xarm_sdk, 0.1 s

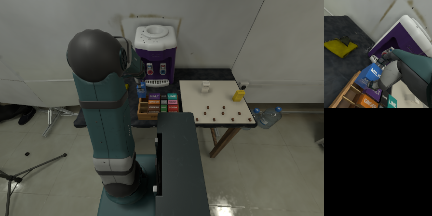R 68 -529 957, -1 0 -100, 0 -100 0, 51, tips 15 13 125, 24 79 126, 7 79 126. Base. Head -90 52. Camera -60 98 1533, 0 -61 -79, -100 0 0
arm.set_servo_cartesian([68.2, -528.6, 957.5, -180.0, 0.5, -0.1])
arm.set_gripper_position(454)
arm.move_thumb(15.1, 12.5, 124.5)
arm.move_index(24.3, 78.8, 125.6)
arm.move_middle(6.5, 78.8, 125.8)
base.move(0.0, 0.0, 0.0)
head.move(-89.9, 52.1)

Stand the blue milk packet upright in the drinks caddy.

arm.set_servo_cartesian([68.1, -528.6, 957.8, -180.0, 0.5, -0.1])
arm.set_gripper_position(320)
arm.move_thumb(15.7, 18.2, 123.6)
arm.move_index(24.1, 75.4, 125.5)
arm.move_middle(6.5, 76.8, 124.8)
head.move(-89.8, 52.1)
